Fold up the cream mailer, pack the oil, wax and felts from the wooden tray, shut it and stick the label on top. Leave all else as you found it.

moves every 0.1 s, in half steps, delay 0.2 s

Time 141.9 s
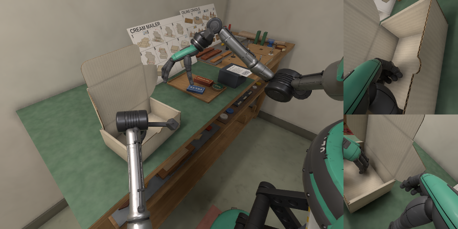C541 R508580401493596474402497518090t515495625i521599626m504601625r488598622l472599605e602580386 L472614352486599499511501401070t513497624i520413625m504412625r488411621l472409608e495589249

R448502547494516497500t500503500i500498500m500497500l500499500
R429508535499506499500i500500499m500499500l500497502
R431508504500502500500t501500500i500502500
R450508472t500501500i500501500m500499500
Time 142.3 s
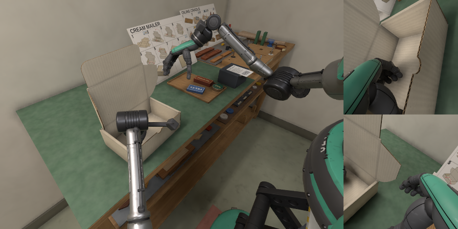C541 R505578411487594468408501540082t515497624i521595626m504595625r488595622l472598605e598578387 L472614352486599499511501401070t513497624i520413625m504412625r488411621l472409608e495589249

R477508457t500507501i500496501m500497500
R501508455t500514501i500492501m500496500
R521508460t500500499i500499500m500501500
R530508462t500498500m500499500r500495500l501496502
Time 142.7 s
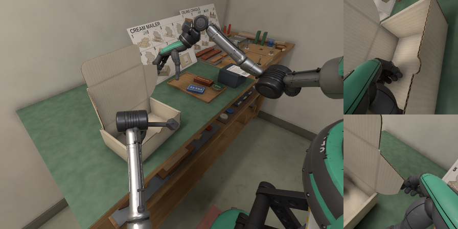C541 R496578407487594469409500540079t515500625i521595626m504593625r488595622l472595607e591577386 L472614352486599499511501401070t513498624i520413625m504412625r488411621l472409608e495589249

R528510458t500493499i500502499m500502500r500499500l501500500
R520512453l500501500
R508510450i501497500
R496508449i502496500
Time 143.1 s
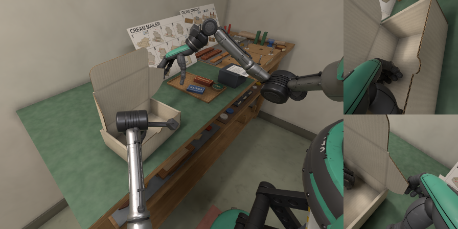C541 R501579399486594469409500541077t515502625i520596625m504592625r488592622l473593608e598581385 L472614352486599499511501401070t513498624i520413625m504412625r488411621l472409608e495589249

R481504450
R469500451i502496500
R459498459i502497501
R451500465
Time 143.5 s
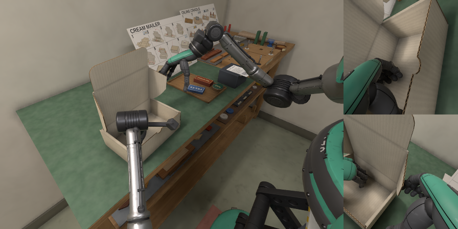C541 R502579388486594469409500541079t515500624i520594625m504594625r488593622l472594608e599584382 L472614352486599499511501401070t513498624i520413625m504412625r488411621l472409608e495589249

R444500478i502499501
R440502485
R438504494i502502500
R445506500
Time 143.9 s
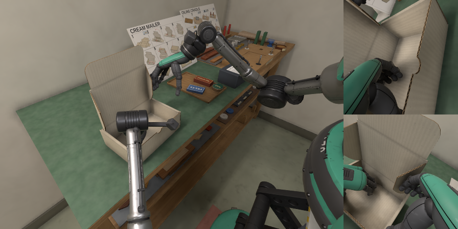C541 R494578381487594469409500541077t515500624i521590626m504594625r488593622l472594608e591583381 L472614352486599499511501401070t513498624i520413625m504412625r488411621l472409608e495589249

R465506503i500502500
R492506503i499501500
R526508502
R551508504i499500500m501503500
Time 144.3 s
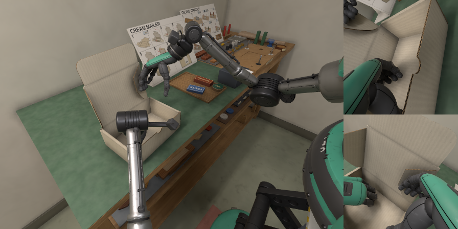C541 R485578380487594469409501541077t515500624i523593626m503592625r488593622l472594608e584580379 L472614352486599499511501401070t513498624i520413625m504412625r488411621l472409608e495589249

R564510511
R567508516i499501499m500501500
R568508506m500499500
R561506497
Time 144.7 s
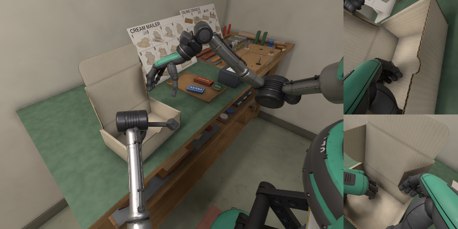C541 R494578380486594469409500541078t515500624i521592626m504594625r488593622l472594608e591583381 L472614352486599499511501401070t513497624i520413625m504412625r488411621l472409608e495589249

R535506495
hold
hold
hold
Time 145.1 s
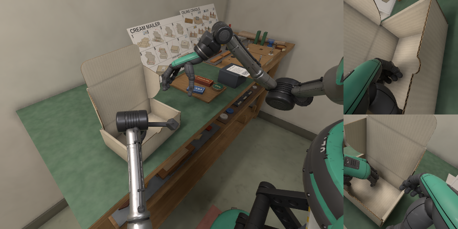C541 R506578380486594469409500541078t515500624i521593625m504594625r488593622l472594608e602586381 L472614352486599499511501401070t513497624i520413625m504412625r488411621l472409608e495589249

hold
hold
R494504503
hold
hold
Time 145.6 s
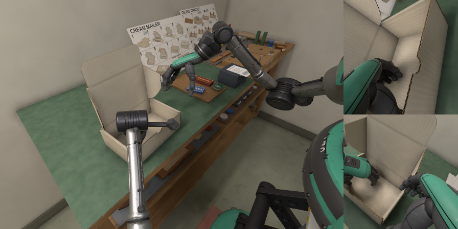C541 R507578380486594469409500540078t515500624i521593625m504594625r488593622l472594608e602586381 L472614352486599499511501401070t513497624i520413625m504412625r488411621l472409608e495589249

hold
R489482500499504504500t500503500i500497500m500497500r500498500l500499500
R484458496500506508500t500506501i500495501m500499500r500495500l500497501
R481442494502508513500t500502500m500498500r500498500
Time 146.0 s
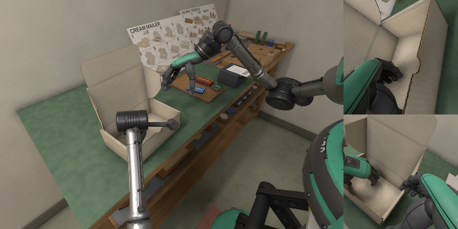C541 R506578380486594469409500541078t515500624i521593625m504593625r488593622l472594608e602586381 L472614352486599499511501401070t513497624i520413625m504412625r488411621l472409608e495589249

R480444495502508513500t500504500i500495500m500495500r500495500l500498500
R476442497502510513500r500495500l500499500
R472440498502510513500t500503500i500497500m500495500l499498500
R463442501502510513500t500504500i500496500m500495500r500496500l499501499
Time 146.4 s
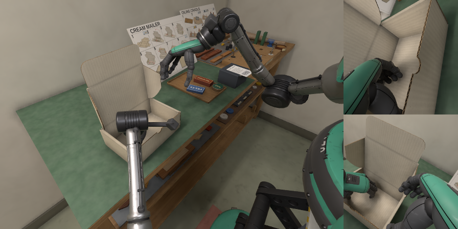C541 R503565378476593471411491546067t515505625i521587625m504589625r488588622l473586610e598584382 L472614352486599499511501401070t513497624i520413625m504412625r488411621l472409608e495589249

R456448506502508513500t500504500i500495500m500495500r500495500l499502499
R447456510500508511500t500504500i500496500m500495500l499503498
R441460513500508511500t500504500i501495500m500495500r500495500l499508498
R430462519502508513500t500504500m500495500
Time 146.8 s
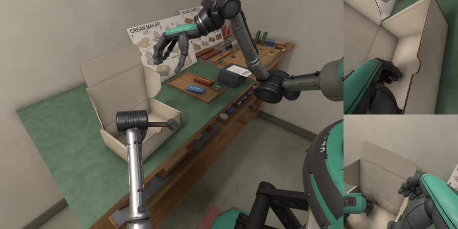C541 R496552378466590474416483551057t515510625i520581625m504583626r488582622l473582611e590579383 L472614352486599499511501401070t513497624i520413625m504412625r488411621l472409608e495589249

R421462522502508513500t500504500i500495500m500495500r500495500
R414462524502508513500t500504500m500496500
R413464525502510513500t500504500i500496500m500496500r500496500
R417474524502508513500t500504500i500497500
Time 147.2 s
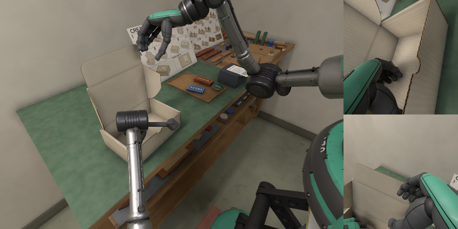C541 R483543382457587477420475555047t515514625i521576625m504576626r488577622l472590609e580573383 L472614352486599499511501401070t513497624i520413625m504412625r488411621l472409608e495589249

R429490521502508510500t500504500i500497500m499497500r500497500
R451516514t500504500
R472536509500502503500t500506499i500496499m500497499r500496500
R486546506t501516496i500491498m500495498l500499500
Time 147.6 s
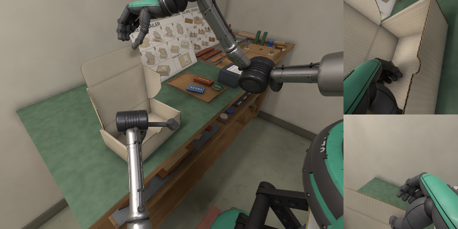C541 R468537386450584481425469559038t515519625i521572625m504572626r488573622l472590609e571567381 L472614352486599499511501401070t513497624i520413625m504412625r488411621l472409608e495589249

R492544506t500503500i500496500m500495500r500496500l500495500
R494540503t500500501i500498501r500496500l500490500
R496534502t499498502i500499501m500497501r500495500l500495500
R496522502t500502500i500496500m500495500r500495500l500495500
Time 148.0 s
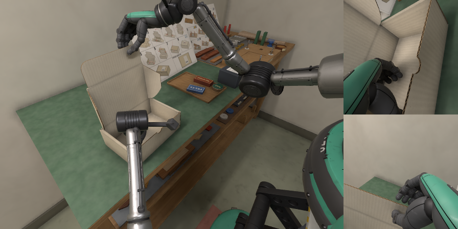C541 R466545386449584481426468559023t515528623i521566625m504567625r488568622l472586609e572570379 L472614352486599499511501401070t513497624i520413625m504412625r488411621l472409608e495589249

R494514503t500504500i500495500m500495500r500495500l500495500
Rt500504500i500495500m500495500r500495500l500495500
Rt500503500i500495500m500495500r500495500l500495500
Rt500503500i500495500m500495500r500495500l500495500
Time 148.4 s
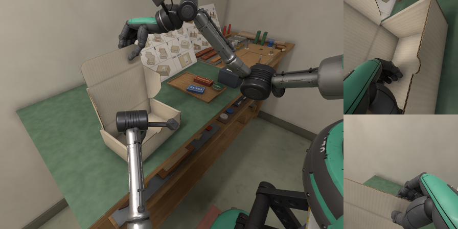C541 R467547386449584481426468559017t515530624i521562625m504562625r488562622l472578609e573572379 L472614352486599499511501401070t513497624i520413625m504412625r488411621l472409608e495589249

Rt500504500i500495500m500495500r500495500l500495500
Rt500504500i500495500m500495500r500495500l500495500
Rt500504500i500495500m500495500r500495500l500495500
Rt500504500i500495500m500496500l500495500
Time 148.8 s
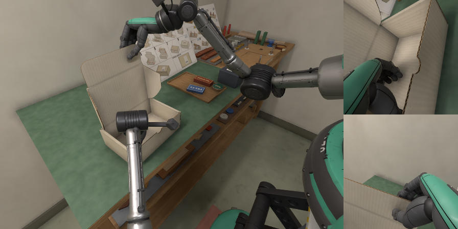C541 R467547386449584481426468559007t515534624i521556626m504556625r488556622l472572609e573572379 L472614352486599499511501401070t513497624i520413625m504412625r488411621l472409608e495589249

Rt500502500i500498500l500495500
Rt501511496i499493497m500498498r500495500l500491500
Rt502523491i499487494m501495497l500487500
Rt503530486i499484492m501494496l501486500
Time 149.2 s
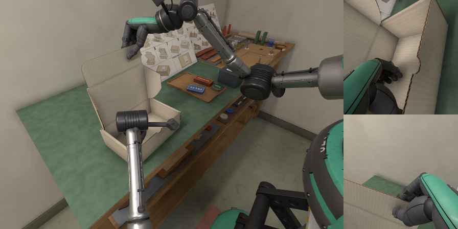C541 R467547386449584481426468559001t515536625i521553626m504551625r488551622l472565609e573572379 L472614352486599499511501401070t513497624i520413625m504412625r488411621l472409608e495589249

R494506503502500504500t503528487i498484492r501495497
R501508496515500519500i496483492m500493497
R509508487527500536500t500529486
R509508487522500529500i494482491r500497498l500499500
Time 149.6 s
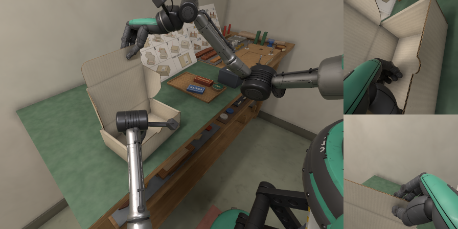C541 R467548387447583482427466559000t518538624i528551625m505549624r488547621l472550609e574573379 L472614352486599499511501401070t513498624i520413625m504412625r488411621l472409608e495589249

R501508496509500514500t501527487i500481492l501498499
R493506504
hold
hold
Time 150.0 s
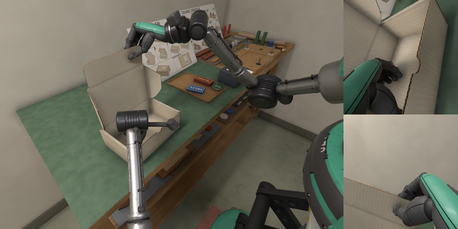C541 R469548385435575492433448553000t517539624i521552626m504550625r487548621l473549609e581581378 L472614352486599499511501401070t513497624i520413625m504412625r488411621l472409608e495589249

R496512499516502521500
R501520496532502541500
R508528491540500551500
R508532491541500552500
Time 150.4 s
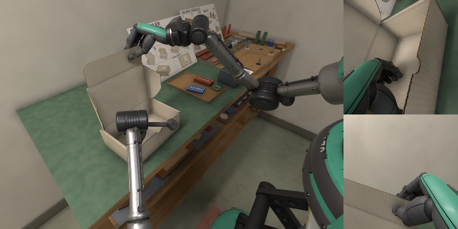C541 R469548385428570497438439550000t518538624i523552626m504549624r487547621l473549609e583583377 L472614352486599499511501401070t513498624i520413625m504412625r488411621l472409608e495589249

R507538490541502552500t499528487r501498499
R510542490538502550500
R511544488529502536500
R511544488518502519500t498521491i497486494m501495498r500498499
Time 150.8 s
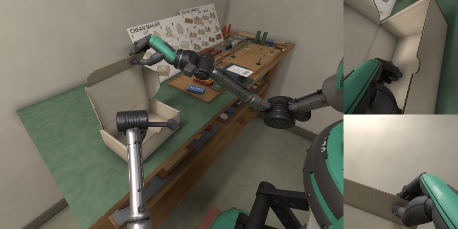C541 R471551382409539513466410528000t518538624i523552626m504549624r488548621l473549609e595596367 L472614352486599499511501401069t513497624i520413625m504412625r488411621l472409608e495589249

R507534493503502503500t499507498i499495498m500498499r500499499l500499500
R501524496493500493500t500499500i500501500m500499499r500499499l500500499
R496512502488500486500t500499500i500502500m500500499r501499499l500501500
R492506503484500482500i499500500m500499499l500499500
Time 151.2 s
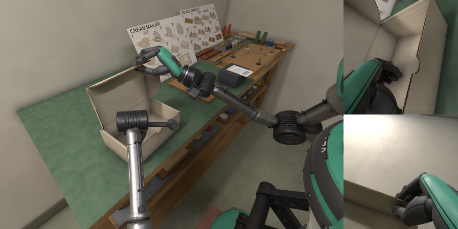C541 R475555379405526516477404518000t517538624i523552626m504551625r487550622l473550609e601603356 L472614352486599499511501401069t513497624i520412625m504412625r488411621l472409608e495589249

R492500503484500479500i500501500m500499500r500499499l500499500
R492496503484500479500t500497500i500503500m500502500r500501499l500502500
R497486500484502479500t499490500i501512499m500509500r499511501l499515500
R504480496485502478500t499496500i500506499m500507500r500508500l500507499
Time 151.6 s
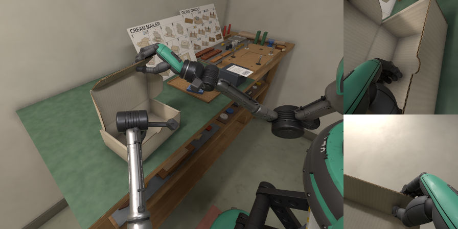C541 R475554379408538513466410527001t518537624i523554626m503552625r488550621l473551609e601601360 L472614352486599499511501401069t513497624i520413625m504412625r488411621l472409608e495589249

R507476493485502478500t498494500i498507499m500509500r500508500l500510500
R505474494486504476500i498502500r500506500l500506500
R499474499486504474500t499491500i498507500m500509500r500510500l500509500
R490476502485504469500t499497500i499503500m500504500r500505500l500505500
